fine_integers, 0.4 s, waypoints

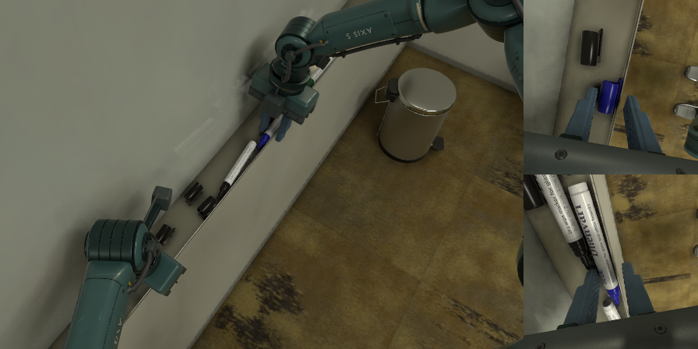R 537 -363 15, 10 13 -99, -100 0 -10, 26. L 540 -30 17, 10 -25 -96, -99 1 -11, 31. Camera 257 148 765, 27 -47 -84, -84 -54 3
53729,-36307,1519,-21108,21054,352,2638,54026,-2979,1730,21085,-21526,3816,3098

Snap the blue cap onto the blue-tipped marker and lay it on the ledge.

53734,-36300,919,-21090,21018,465,2638,54137,-3140,1130,21203,-21478,3731,3098
